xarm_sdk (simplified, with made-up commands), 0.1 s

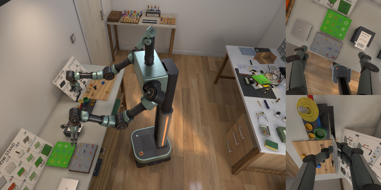R 661 -302 179, 0 -17 -98, 93 -36 6, 0, tips 0 -7 145, 12 8 146, -12 8 146. L 655 238 288, 29 0 -96, 0 -100 0, 126, tips 0 75 145, 12 -74 147, -12 -74 147. Base. Camera 324 923 1384, -16 -64 -75, -97 24 0
right.set_servo_cartesian([660.6, -301.7, 179.0, 176.6, 9.4, 68.6])
right.set_gripper_position(0)
right.move_thumb(0.0, -6.7, 144.6)
right.move_index(11.5, 7.6, 146.3)
right.move_middle(-11.5, 7.6, 146.4)
left.set_servo_cartesian([654.8, 237.7, 287.9, 180.0, -17.1, 0.1])
left.set_gripper_position(850)
left.move_thumb(0.0, 75.1, 145.4)
left.move_index(11.5, -74.1, 146.5)
left.move_middle(-11.5, -74.1, 146.5)
base.move(0.0, 0.0, 0.0)

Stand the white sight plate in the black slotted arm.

right.set_servo_cartesian([662.4, -301.8, 177.7, 176.6, 9.4, 69.6])
right.move_thumb(0.0, 20.8, 127.1)
right.move_index(11.5, -17.3, 132.3)
right.move_middle(-11.5, -18.3, 131.4)
left.set_servo_cartesian([654.7, 237.5, 287.8, 180.0, -17.1, 0.0])
base.move(0.1, 0.1, 0.0)
